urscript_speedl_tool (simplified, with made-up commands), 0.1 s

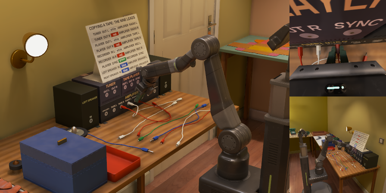R -40 884 2292, -41 86 30, 60 0 80, 11. Base. Camera 1738, 0 35 94, 100 1 0

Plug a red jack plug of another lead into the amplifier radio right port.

speedl(in_tool([0.000, 0.000, 0.000, 0.00, 0.00, 0.00]), a=5)
rq_move(205)
set_base([0.000, 0.000, 0.00])
